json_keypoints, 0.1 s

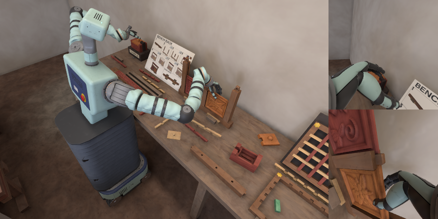R 601 -426 181, 0 -58 -82, 99 11 -8, 26, tips 12 20 105, 20 58 105, 6 59 105. L 561 338 301, 84 -23 -50, -26 -96 0, 70, tips 13 2 104, 20 -80 105, 6 -80 105. Base. Camera -235 -897 1001, 45 53 -72, 76 -66 0
{"right": {"points": [601.2, -356.9, 279.1, 578.0, -428.6, 182.8, 623.9, -423.7, 179.2], "thumb": [12.4, 19.7, 104.6], "index": [20.2, 58.4, 104.9], "middle": [5.8, 58.8, 105.3]}, "left": {"points": [461.1, 365.8, 361.2, 549.6, 295.3, 301.2, 573.1, 381.7, 301.2], "thumb": [12.8, 1.8, 104.3], "index": [20.0, -80.4, 105.5], "middle": [5.6, -80.2, 105.3]}, "base": [0.0, 0.0, 0.000]}

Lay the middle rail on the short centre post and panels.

{"right": {"points": [601.7, -351.1, 301.6, 578.4, -422.8, 205.4, 624.1, -417.9, 201.8], "thumb": [12.6, 19.8, 104.6], "index": [20.1, 58.9, 104.9], "middle": [5.8, 58.9, 105.3]}, "left": {"points": [461.1, 366.1, 361.1, 549.6, 295.4, 301.2, 573.2, 382.0, 301.1], "thumb": [12.9, 1.5, 104.3], "index": [20.0, -80.4, 105.4], "middle": [5.6, -80.8, 105.3]}, "base": [0.0, -0.1, 0.000]}
